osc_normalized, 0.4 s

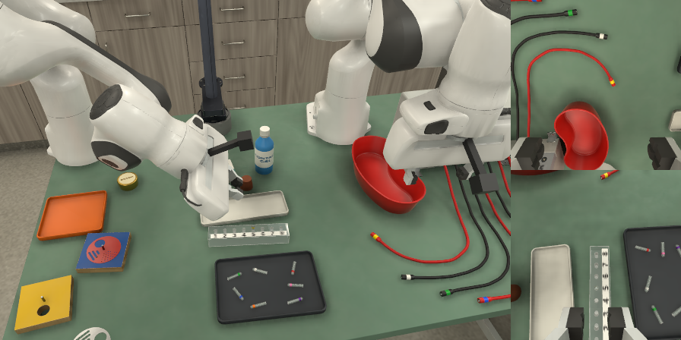R 415 30 151, 4 70 -71, 100 -7 -1, 18. L 511 363 233, 0 0 -100, 0 -100 0, 80. Camera 957 -3 677, -74 10 -66, 13 99 0

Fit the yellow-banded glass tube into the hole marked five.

done
